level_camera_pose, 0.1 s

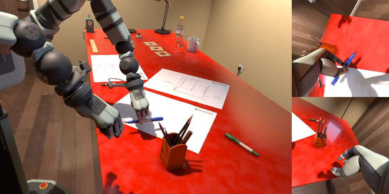R -64 351 427, 10 97 24, 91 1 -42, 17, tips 12 19 104, 13 59 105, 5 37 63, -9 34 56. L 15 472 651, 20 98 7, -32 -1 95, 2, tips 12 -28 105, 13 -48 106, 5 -37 55, -9 -36 49. Camera 525, 4 50 87, 100 -7 0
R484588357510597524591501458017t500500500i500500500m500500500r500500500 L504618413520598507468499595002t500500500i500500500m500500500r500500500

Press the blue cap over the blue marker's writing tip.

R484594355511595529592501460017 L502618403518598511445500583000t501492498i501507498
